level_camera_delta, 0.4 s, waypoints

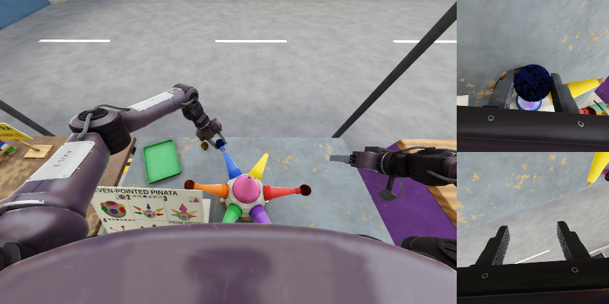R 403 473 268, -26 80 55, -95 -31 0, 62. L -39 603 430, 51 84 -20, 85 -47 23, 45. Base. Head 0 57. Camera 1559, 0 84 54, 100 0 0

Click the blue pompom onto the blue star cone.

R500500501 L509505483500500500493 B500500500
